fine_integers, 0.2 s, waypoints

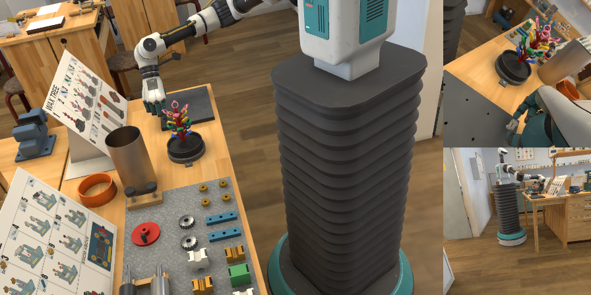R 364 -458 896, 0 1 -100, 41 91 1, 12, tips 15 27 124, 15 66 126, 6 44 74, -9 40 66, -22 39 59. Base. Camera 746 743 1657, -34 -72 -60, -83 53 -16
36424,-45844,89629,6507,30701,96,1235,1492,2750,12448,1536,6582,12555,593,4387,7445,-948,3980,6557,-2155,3919,5946,0,0,0

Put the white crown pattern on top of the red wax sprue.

36493,-45821,89064,6509,30698,79,1101,1489,2773,12446,1452,6498,12554,631,4376,7421,-951,3971,6554,-2141,3921,5952,-14,4,0
